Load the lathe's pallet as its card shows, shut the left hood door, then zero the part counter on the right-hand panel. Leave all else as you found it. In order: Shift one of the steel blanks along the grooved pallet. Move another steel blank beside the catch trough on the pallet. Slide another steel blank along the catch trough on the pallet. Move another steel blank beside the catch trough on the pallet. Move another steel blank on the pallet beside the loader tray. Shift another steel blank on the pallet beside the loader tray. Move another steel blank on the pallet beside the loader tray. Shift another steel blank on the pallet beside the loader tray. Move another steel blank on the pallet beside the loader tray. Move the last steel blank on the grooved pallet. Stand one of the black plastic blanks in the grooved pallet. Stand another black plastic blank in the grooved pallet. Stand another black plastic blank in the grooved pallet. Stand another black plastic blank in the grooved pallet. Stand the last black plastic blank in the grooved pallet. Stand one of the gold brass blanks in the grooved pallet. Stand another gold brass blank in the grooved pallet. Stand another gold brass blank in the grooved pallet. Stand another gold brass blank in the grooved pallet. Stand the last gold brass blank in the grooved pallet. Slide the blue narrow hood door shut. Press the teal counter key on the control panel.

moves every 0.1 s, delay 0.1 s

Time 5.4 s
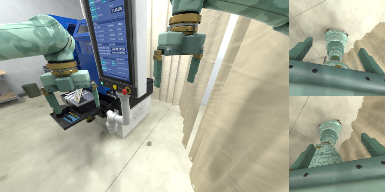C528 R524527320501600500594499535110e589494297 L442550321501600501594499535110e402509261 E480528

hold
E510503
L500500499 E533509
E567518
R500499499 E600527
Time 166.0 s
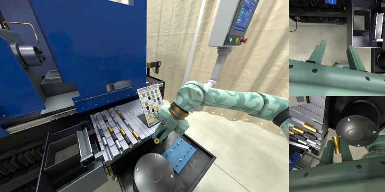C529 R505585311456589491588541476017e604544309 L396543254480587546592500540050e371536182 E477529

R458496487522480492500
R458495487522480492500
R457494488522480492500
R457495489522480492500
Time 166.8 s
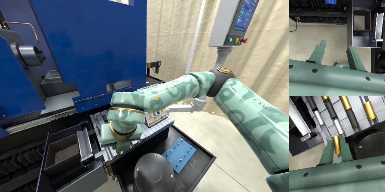C529 R472585305473592529588512545017e552525321 L396543254480587546592500540050e371536182 E477529

R474511507514487495500
R484507505509492497500
R493504503505496499500
R498501501
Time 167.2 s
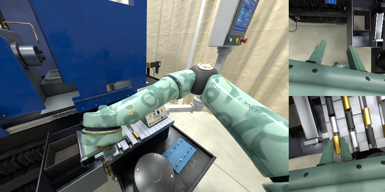C529 R463589308473588539581499558017e541524318 L396543254480586546592500540050e371536182 E477529

R500500500500500500500
hold
hold
R501506500
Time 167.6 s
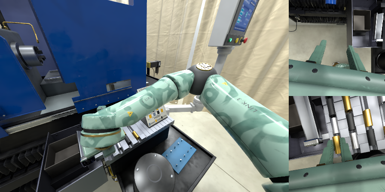C529 R463589308473588539581499558017e541524318 L396543254480586546592500540050e371536182 E477529

R501512501499500500500
R501512501
R501509500
R501505499
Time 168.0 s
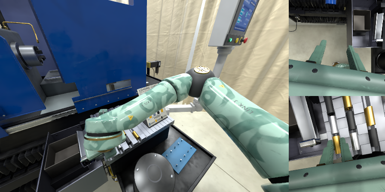C529 R463593308474589538581499558017e541526319 L396543254480587546592500540050e371536182 E477529

R501502500500500500511
hold
hold
hold
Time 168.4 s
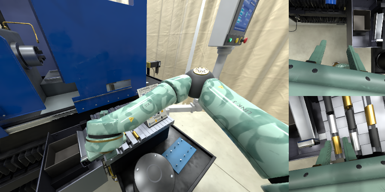C529 R464594308474589538581499558028e541527319 L396543254480586546592500540050e371536182 E477529

R500499499
R500495499
R501490500
R503482501501500501500
R509475503501501501500
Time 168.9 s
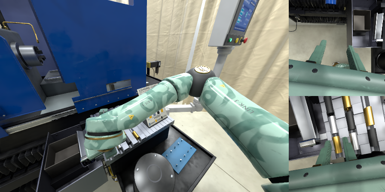C529 R464590308473588538581499558028e542524319 L396543254480587546592500540050e371536182 E477529

R523470508500502500500
R538468513499504499500
R551468517499505499500
R558468519498505499500
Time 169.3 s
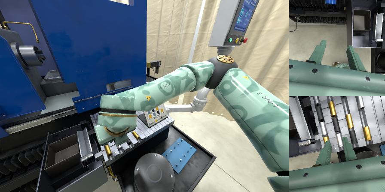C529 R478577314475589539584500554028e559517318 L396543254480586546592500540050e371536182 E477529

R562468521498506499500
R562468521498506499500
R562468521498506498500
R561468521498506498500
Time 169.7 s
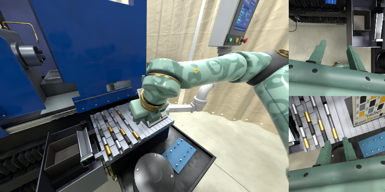C529 R504564323479590538588501547028e588515311 L396543254480586546592500539050e371536182 E477529

R558469520498506498500
R555471519498506498500
R542479514499505498500
R527486509499503499500
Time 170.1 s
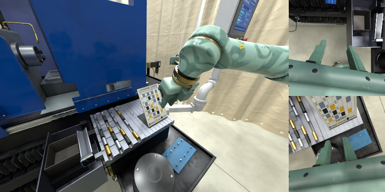C529 R525552330483591537591501541028e605517301 L396543254480586546592500540050e371536182 E477529

R513493504
R505498502500501499500
hold
hold
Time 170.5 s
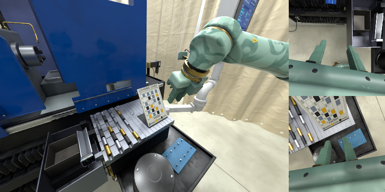C529 R529551332484592537592500539028e607518300 L396543254480586546592500540050e371536182 E477529

R500499499
R500497499 L500497499
R500493499e500495499 L501494499e501494498
R501489499e500492499 L501490499e501490497
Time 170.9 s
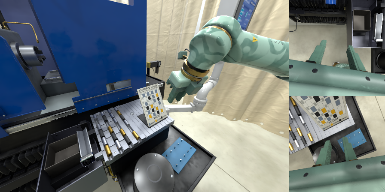C529 R529550332484592537592500539028e607517300 L396542255480586546592500540050e371536182 E477529

R501486498e500488498 L501486498e502486497
R501483498e500484497 L501483498e502484497
R500480499e500481496 L500479499501500500500e502480497
R500476500501500500500e499478495 L500476499e503478497
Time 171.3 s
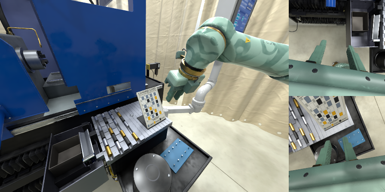C529 R527550335484592537592500539028e605519302 L395543258480586547592500540050e370536185 E477529

R501475499e499479496 L501475499e502478500
R501474499e499478495 L501475499e502477500
R500477500e500478495 L501478500e502477499
R500478499e499478495 L500478499e503478498
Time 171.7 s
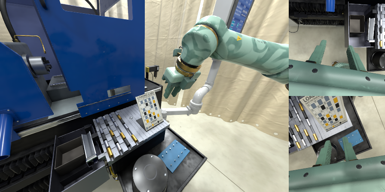C529 R526549339484591538592499539028e603518305 L393541262480586547592500540050e370536189 E477529

R500481499e500481496 L500480499e502480497
R500480500e500480496 L500479499e502479498
R500477500e500478495 L501478500e503477498
R500479499e500480496 L501480500e502479498
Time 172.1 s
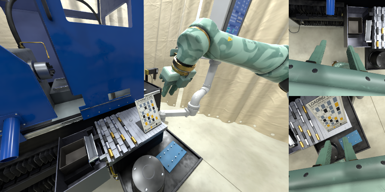C529 R524549343484591538592499539028e601518307 L392541266480586547592500540050e369535191 E477529

R500480499e500480496 L500480499e502480497
R500480500e500479496 L500480500e502479497
R501478500e500478495 L500478499e503477498
R501480500e500480496 L500480499e502479498
